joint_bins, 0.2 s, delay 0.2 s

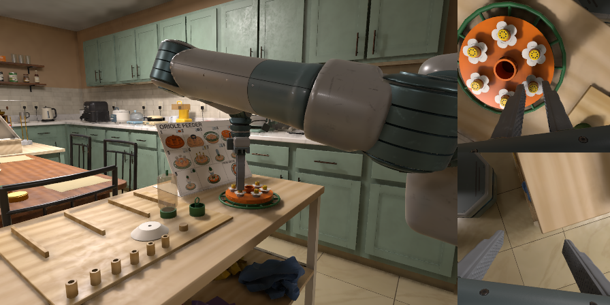R joints 106 60 -93 101 -71 89 -41, 586 -336 1007, 3 23 -97, 99 -11 0, 97. L joints 106 23 -111 93 -76 75 -56, 635 95 891, 0 0 -100, -86 51 0, 28. Torso joints 619. Base. Camera -90 626 1154, 82 -55 -17, -56 -83 0

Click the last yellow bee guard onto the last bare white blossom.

128 128 128 128 128 128 128 193 126 128 127 129 126 126 129 55 128 128 128 128
